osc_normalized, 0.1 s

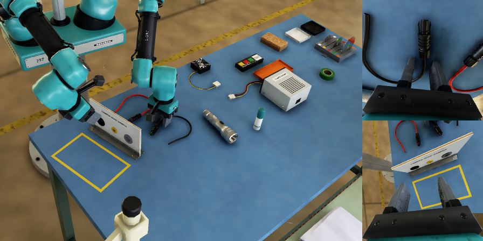R 720 -184 181, -18 55 -81, 98 18 -10, 60. L 716 90 16, 0 0 -100, -92 -39 0, 33. Camera 1605 -507 1081, -56 43 -70, 54 84 9

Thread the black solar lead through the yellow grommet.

[0.000, 0.000, 0.000, 0.000, 0.000, 0.000, -0.28, 0.012, 0.003, 0.059, 0.000, -0.001, -0.012, 0.19]
